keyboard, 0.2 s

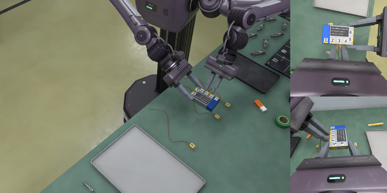R 206 891 771, 68 52 -52, -61 0 -79, 60. L 266 886 781, -31 88 -35, -77 -2 63, 15. Camera 1059, 2 77 64, 100 -2 0

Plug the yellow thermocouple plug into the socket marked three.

R> a2 f1 s2 e1 x21 L> f1 w2 q1 x14
